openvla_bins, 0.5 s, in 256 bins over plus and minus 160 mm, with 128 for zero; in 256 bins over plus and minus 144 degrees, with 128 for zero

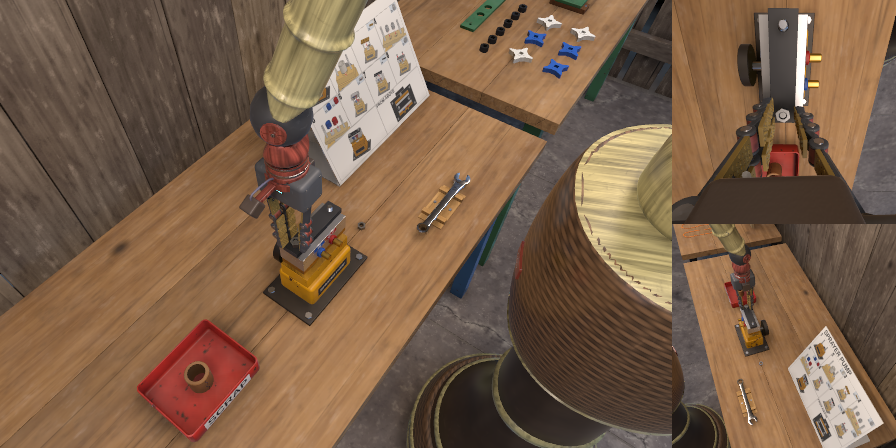R -71 23 869, 0 60 80, 83 45 -34, 25. Camera 902, 0 -60 -80

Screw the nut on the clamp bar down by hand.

128 128 128 128 94 84 49
